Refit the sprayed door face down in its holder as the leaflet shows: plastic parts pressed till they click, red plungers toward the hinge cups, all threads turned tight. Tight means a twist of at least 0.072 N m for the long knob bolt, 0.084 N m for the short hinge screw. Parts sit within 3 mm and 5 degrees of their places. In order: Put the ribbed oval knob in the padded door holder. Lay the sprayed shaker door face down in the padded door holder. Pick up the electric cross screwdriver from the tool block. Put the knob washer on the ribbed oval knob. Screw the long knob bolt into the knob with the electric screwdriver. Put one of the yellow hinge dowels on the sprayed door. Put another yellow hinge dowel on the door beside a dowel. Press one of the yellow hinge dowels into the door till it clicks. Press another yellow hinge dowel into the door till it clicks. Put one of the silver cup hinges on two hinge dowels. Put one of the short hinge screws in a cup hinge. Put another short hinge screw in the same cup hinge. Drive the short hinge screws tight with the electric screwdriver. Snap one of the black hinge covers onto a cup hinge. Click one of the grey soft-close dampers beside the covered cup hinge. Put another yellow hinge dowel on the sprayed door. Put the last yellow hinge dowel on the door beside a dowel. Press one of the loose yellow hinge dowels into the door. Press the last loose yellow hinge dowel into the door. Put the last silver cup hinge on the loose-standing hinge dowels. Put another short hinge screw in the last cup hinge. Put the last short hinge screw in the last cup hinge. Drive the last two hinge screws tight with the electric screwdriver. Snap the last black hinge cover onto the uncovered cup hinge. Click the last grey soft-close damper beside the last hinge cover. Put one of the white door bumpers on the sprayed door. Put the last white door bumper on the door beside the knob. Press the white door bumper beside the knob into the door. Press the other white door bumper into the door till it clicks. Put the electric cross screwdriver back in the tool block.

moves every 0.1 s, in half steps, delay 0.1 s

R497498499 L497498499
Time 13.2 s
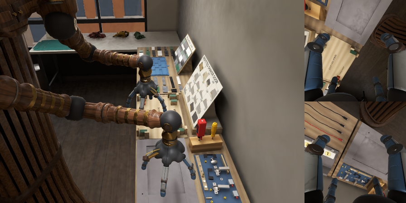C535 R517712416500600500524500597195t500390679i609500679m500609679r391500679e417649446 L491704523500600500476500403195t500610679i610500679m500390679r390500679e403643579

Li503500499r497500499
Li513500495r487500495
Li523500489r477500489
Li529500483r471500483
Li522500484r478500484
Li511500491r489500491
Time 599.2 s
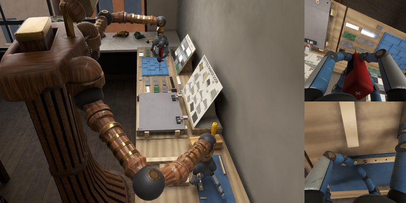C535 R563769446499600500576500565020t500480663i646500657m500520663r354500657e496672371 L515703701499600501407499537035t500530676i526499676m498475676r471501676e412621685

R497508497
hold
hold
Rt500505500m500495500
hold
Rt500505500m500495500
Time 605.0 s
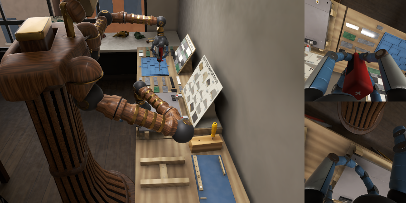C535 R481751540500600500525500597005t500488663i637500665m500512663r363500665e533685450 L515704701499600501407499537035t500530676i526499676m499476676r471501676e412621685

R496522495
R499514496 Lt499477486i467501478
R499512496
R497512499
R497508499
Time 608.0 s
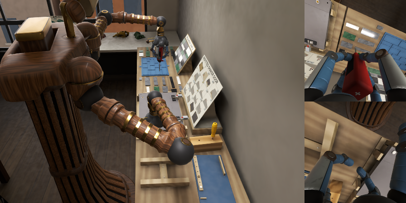C535 R504751511500600500532500595019t500480663i645500658m500519663r354500658e526675409 L515703701499600501407499537035t500530676i526499676m499475676r471501676e412621685

R564508416500506500500 Lt499478487m500530481
R564508416499506498500e457468426
R564506416499508498500
R564506416
R565506418500506500500
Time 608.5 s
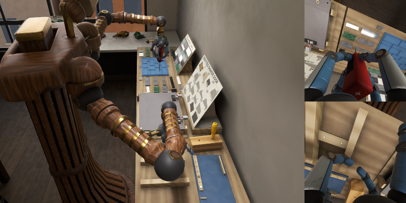C535 R522753488500600500538500593019t500480663i645500658m500519663r354500658e513668385 L515703701499600501407499537035t500530676i526499676m499475676r471501676e412621685

R564508416500508500500
R564508416499508498500e462478458
R564506416499506498500
R564506416499506498500
R564508416499506498500
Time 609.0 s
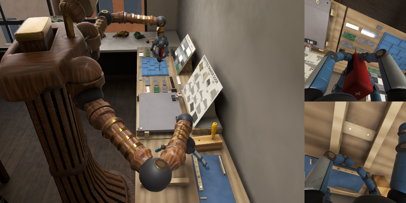C535 R541755466499600500543500590019t500480663i645500658m500519663r354500658e501662372 L515703701499600501407499537035t500530676i526499676m499475676r471501676e412621685

R564508416499506498500
R564506416499506498500e485488486
R558508424500506500500e490490491
R551512433500506500500e494498496
R533520455499504498500
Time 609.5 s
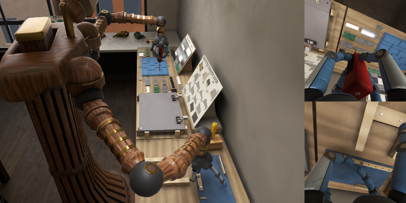C535 R558757444499600500548500588019t500480663i645500658m500519663r354500658e494660366 L515703701499600501407499537035t500530676i526499676m499475676r471501676e412621685

R514528478
R502524493
R497510499
hold
hold
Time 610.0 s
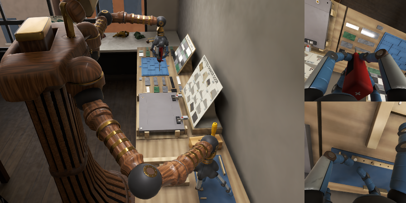C535 R563763438500600500549500587019t500480663i645500658m500519663r354500658e493662366 L515703701499600501407499537035t500530676i526499676m499475676r471501676e412621685

hold
hold
hold
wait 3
R499516498
R499530498
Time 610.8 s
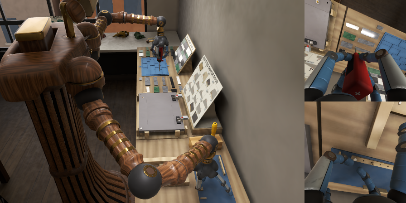C535 R563763438500600500549500587019t500480663i645500658m500519663r354500658e493662366 L515703701499600501407499537035t500530676i526499676m499475676r471501676e412621685

R499530498
R499520496
R497516497
R497514499
hold
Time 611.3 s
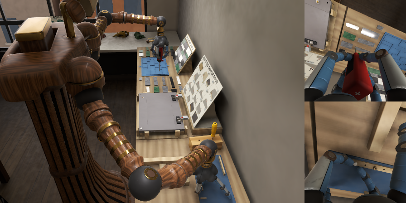C535 R563770438500600500549500587019t500480663i645500658m500519663r354500658e493666367 L515703701499600501407499537035t500530676i526499676m499475676r471501676e412621685

hold
Rt500503500m500497500
R497500499t500505500m500494500
Rt500505500
Rt500505500m500494500
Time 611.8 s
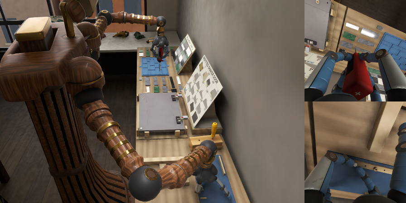C535 R563771438500600500549500587012t500484663i645500658m500516664r354500658e493667367 L515703701499600501407499537035t500530676i526499676m499475676r471501676e412621685

Rt500505500m500494500
Rt500505500m500494499
Rt500501499m500498498
Rt500502497i497500503m500497496r503500503
Ri495500505r505500505
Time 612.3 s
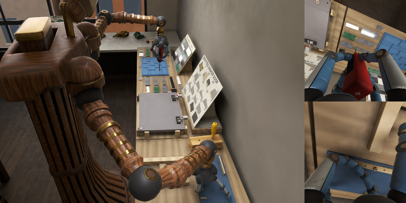C535 R563771438500600500549500587005t500488664i645500658m500512664r354500658e493667367 L515703701499600501407499537035t500530676i526499676m499475676r471501676e412621685

Rt500502498i494500505m500497498r507500505
Ri497500503r503500503
Rr502500502
Ri498500501r502500502
R499496498i499500500r501500500
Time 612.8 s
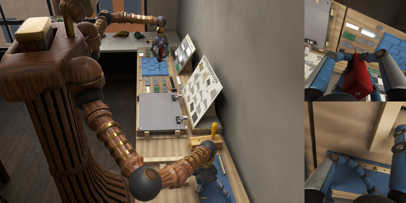C535 R563771438500600500549500587005t500488663i640500663m500512664r360500663e493667367 L515703701499600501407499537035t500530676i526499676m499475676r471501676e412621685

R499480498i499500501r499500499 Lt499478488
R497464499i498500501r500500499e508476499
R496458501r502500501
R493460511
R485470529
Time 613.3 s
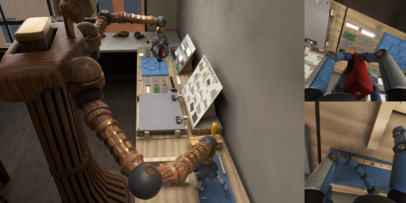C535 R563764438500600500549500587005t500488663i636500665m500512664r363500664e493663366 L515703701499600501407499537035t500530676i526499676m499475676r471501676e412621685

R477480550500498500500
R470486572500496500500e535500526
R462488585500496500500e542506534
R458488591501496502500e546510539
R458488593501496502500e547514543
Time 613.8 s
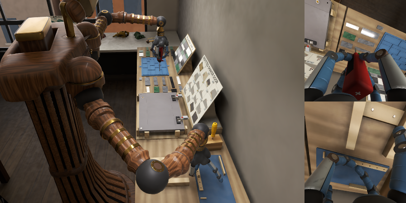C535 R555759456500600500547500588005t500488663i636500665m500512664r363500664e499662370 L515704701499600501407499537035t500530676i526499676m499475676r471501676e412621685

R459488595e551512550
R457490596500496500500e553510554
R457488594
R458488593503496501500
R459490595503496501500
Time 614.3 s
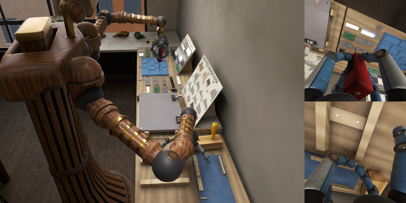C535 R544756483500600499545501589005t500488663i636500665m500512664r363500664e512665384 L515704701499600501407499537035t500530676i526499676m499475676r471501676e412621685

R459490595500496500500e554512574
R457490594500496500500
R457492594502496499500
R457494594503496501500
R457494596503496501500e541512594
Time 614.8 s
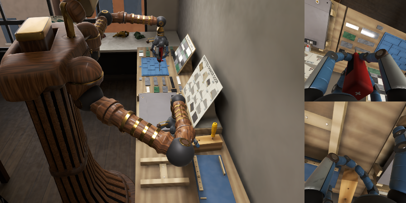C535 R533753510500600500541500591005t500488663i636500665m500512664r363500664e525670404 L515704701499600501407499537035t500530676i526499676m499475676r471501676e412621685

R458496593500496500500
R458496593500496500500
R457496596502496499500
R457496594502496499500e521512603
R458494593502496499500e517506604
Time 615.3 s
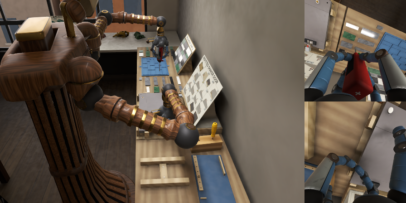C535 R521753536500600499538501592005t500488663i636500665m500512664r363500664e534674431 L515704701499600501407499537035t500530676i526499676m499475676r471501676e412621685

R457494594502496499500e512508606
R457496594502496499500e505510606
R459496595502496499500e500506608
R458494593502496499500e494504604
R458494593503496501500e490502603
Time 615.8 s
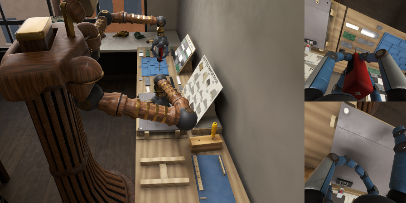C535 R510752563500600499535501594005t500488663i636500665m500512664r363500664e537675460 L515703701499600501407499537035t500530676i526499676m499475676r471501676e412621685

R458494593e485500603
R458494593504496499500e481498602
R457492594e474498602
R458492593502496499500e470496602
R458492593502496499500e465494599
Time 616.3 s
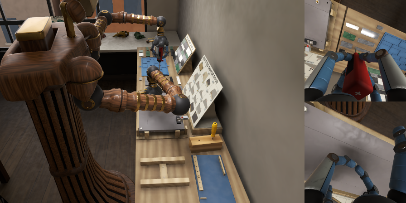C535 R499750590499600499532501595005t500488663i636500665m500512664r363500664e533675488 L515704701499600501407499537035t500530676i526499676m499475676r471501676e412621685

R458492593504496499500e460494597
R459490595504496499500e455490596
R458490593502496499500e449488596
R458490593502496499500e444486594
R458490593e439484591
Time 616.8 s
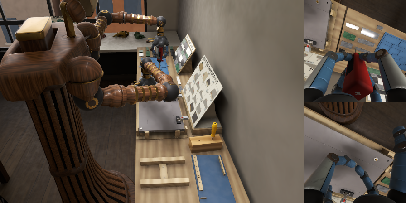C535 R487749616499600498528502596005t500488663i636500665m500512664r363500664e521672515 L515703701499600501407499537035t500530676i526499676m499475676r471501676e412621685

R458490593504496499500e432486590
R460492592e426486585
R465498580504496499500
R471504563
R485514535
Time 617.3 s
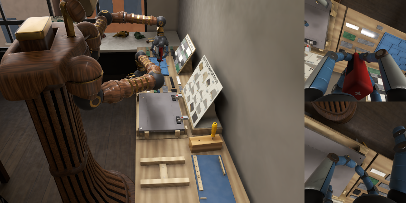C535 R477748641499600498525502597005t500488663i636500665m500512664r363500664e503668538 L515704701499600501407499537035t500530676i526499676m499475676r471501676e412621685

R495524510
R501518497
hold
hold
hold
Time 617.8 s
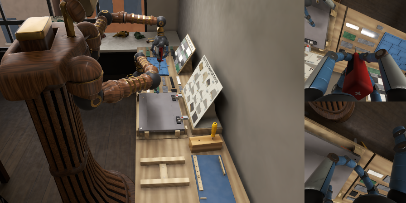C535 R476752644500600500525500597005t500488663i636500665m500512664r363500664e497670542 L515703701499600501407499537035t500530676i526499676m499475676r471501676e412621684

hold
hold
hold
hold
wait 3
R496510495
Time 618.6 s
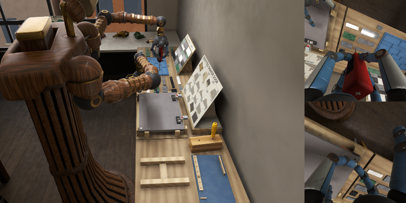C535 R476752644500600500525500597005t500488663i636500665m500512664r363500664e497670542 L515704701499600501407499537035t500530676i526499676m499475676r471501676e412621684

R496522495
R496522495
R497514497
R499512496
R499510496
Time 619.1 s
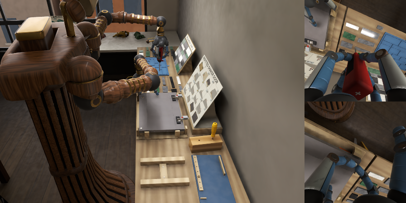C535 R475756644500600500525500597005t500488663i636500665m500512664r363500664e496672542 L515704701499600501407499537035t500530676i526499676m499475676r471501676e412621684

hold
hold
hold
R500504494
hold
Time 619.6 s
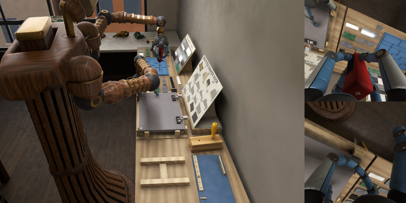C535 R475757644500600500525500597005t500488663i636500665m500512663r363500664e496673542 L515703701499600501407499537035t500530676i526499676m499475676r471501676e412621685

R500502494
R498502494
R496504495
R496506495e491496510
R496508495
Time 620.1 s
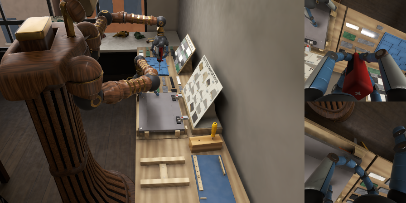C535 R476757644500600500525500597005t500488663i636500665m499512663r363500664e497673541 L515704701499600501407499537035t500530676i526499676m499475676r471501676e412621685

R496510495
hold
hold
hold
hold
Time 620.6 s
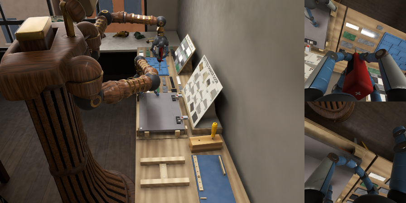C535 R476758644500600500525500597005t500488662i636500665m498513663r363500664e497672542 L515704701499600501407499537035t500530676i526499676m499475676r471501676e412621685

hold
R494506494
R492506494
R492506494
R490506495
R490506495
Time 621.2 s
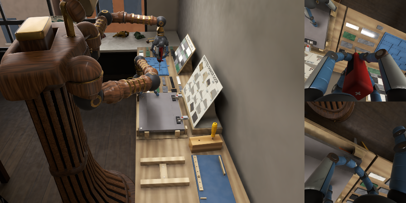C535 R476757644500600500525500597005t500488662i636500665m498513663r363500664e497672542 L515704701499600501407499537035t500530676i526499676m499475676r471501676e412621685

hold
R492508494
hold
hold
R494508494
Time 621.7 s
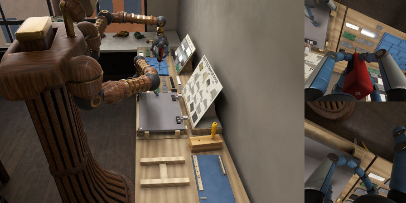C535 R475757644500600500525500597005t500488663i636500665m498513663r363500664e497672542 L515703701499600501407499537035t500530676i526499676m499475676r471501676e412621685

hold
Lt499478488i467500478r534499478
hold
hold
R494508494
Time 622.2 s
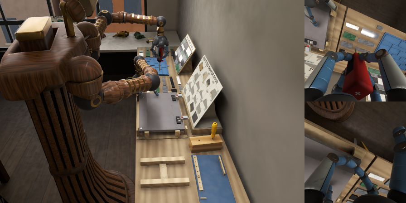C535 R475757644500600500525500597005t500487663i636500665m498512663r363500664e497672542 L515703701499600501407499537035t500530676i526499676m499475676r471501676e412621685

R492510494
R492512494
hold
R495514493
hold
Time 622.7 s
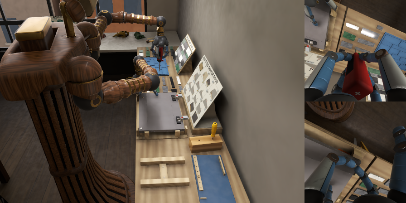C535 R474757644500600500525500597005t500487663i636500665m498512662r363500664e496672542 L515703701499600501407499537035t500530676i526499676m499475676r471501676e412621685

hold
hold
hold
R500512494
hold
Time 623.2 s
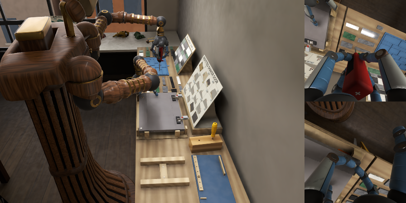C535 R474758644500600500525500597006t500487662i636500665m499512662r363500664e496672542 L515703701499600501407499537035t500530676i526499676m499475676r471501676e412621685

R500512494
R500512494
R502512493
hold
hold
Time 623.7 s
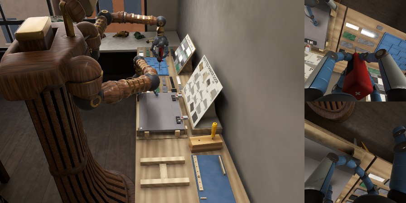C535 R475758644500600500525500597006t500487662i636500665m499512662r363500664e496672542 L515703701499600501407499537035t500530676i526499676m499475676r471501676e412621685

hold
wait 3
Rt500501500m501498500
Rt500499500m500499500
Rm500501500 Lt499479488i467501478m500531480
Rt500498500m500502500
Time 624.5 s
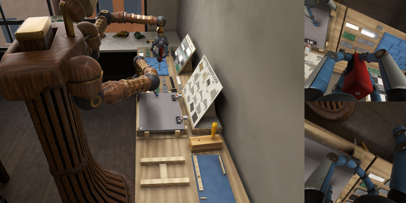C535 R475758644500600500525500597006t500487662i636500665m499512661r363500664e496672542 L515703701499600501407499537035t500530676i526499676m499475676r471501676e412621685

Rt500497501m500503501
Rt500497501i501500500m500503501r499500500
Rt500497500m500504500
Rm500503500
Ri503500498r498500498
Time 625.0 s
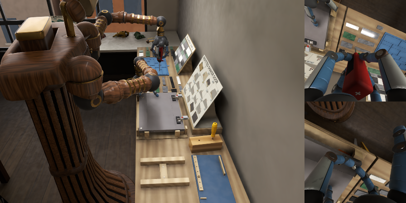C535 R475759643500600500525500597015t500483662i638500665m499517662r362500664e496673542 L515703701499600501407499537035t500530676i526499676m499475676r471501676e412621684

Ri505500495m501501501r495500496
Rt500499501i506500495r494500495
Ri505500496r495500496
Ri504500497r497500497
hold
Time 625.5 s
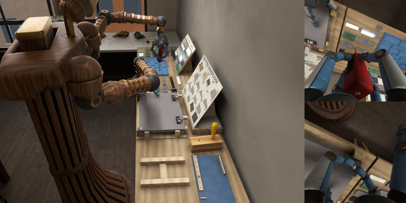C535 R475759643500600500525500597017t500481663i645500658m500518663r355500659e496673542 L515703701499600501407499537035t500530676i526499676m499475676r471501676e412621684

Rr499500499
hold
Rr495500496
Rr497500497
Rr499500499
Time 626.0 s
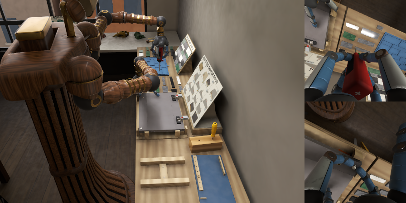C535 R475759643500600500525500597017t500481663i646500658m500518663r355500658e496673542 L515703701499600501407499537035t500530676i526499676m499475676r471501676e412621684

R497494497t500497500m500503500
R497488499
R497482499m500503500
R496480499
R497472499
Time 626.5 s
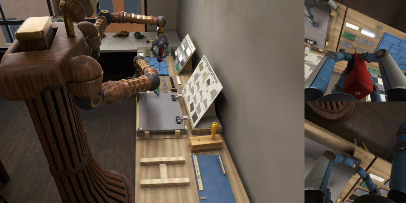C535 R475757644500600500525500597023t500479663i646500658m500521663r354500658e497672542 L515703701499600501407499537035t500530676i526499676m499475676r471501676e412621684

R497458499
R499454498
R499460498
R499472496
R497486497e493488511
